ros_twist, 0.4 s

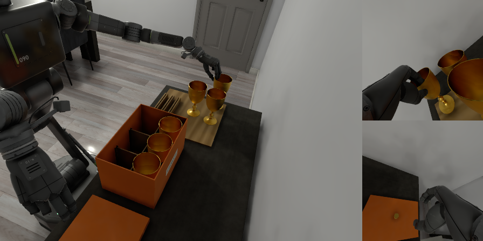R 580 -369 335, 0 0 -100, 94 -33 0, 52, tips 15 14 124, 24 80 125, 6 80 125, -10 40 66, -22 39 60. L 643 547 189, 44 -3 -90, -89 7 -44, 0, tips 15 -41 123, 21 -53 125, 7 -51 125, -10 -42 57, -20 -38 54. Base. Camera 887 -503 826, -27 69 -67, 90 43 9

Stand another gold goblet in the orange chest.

right_twist: {linear: {x: 0.000, y: 0.000, z: 0.000}, angular: {x: 0.00, y: 0.00, z: 0.00}}
right_gripper: {position: 0.052}
right_thumb: {thumb_x: 0.000, thumb_y: 0.000, thumb_z: 0.000}
right_index: {index_x: 0.000, index_y: 0.000, index_z: 0.000}
right_middle: {middle_x: 0.000, middle_y: 0.000, middle_z: 0.000}
right_ring: {ring_x: 0.000, ring_y: 0.000, ring_z: 0.000}
right_little: {little_x: 0.000, little_y: 0.000, little_z: 0.000}
left_twist: {linear: {x: -0.002, y: 0.002, z: 0.213}, angular: {x: 0.00, y: 0.00, z: 0.00}}
left_gripper: {position: 0.001}
left_thumb: {thumb_x: 0.000, thumb_y: 0.000, thumb_z: 0.000}
left_index: {index_x: 0.000, index_y: 0.000, index_z: 0.000}
left_middle: {middle_x: 0.000, middle_y: 0.000, middle_z: 0.000}
left_ring: {ring_x: 0.000, ring_y: 0.000, ring_z: 0.000}
left_little: {little_x: 0.000, little_y: 0.000, little_z: 0.000}
cmd_vel: {linear: {x: 0.000, y: 0.000}, angular: {z: 0.000}}
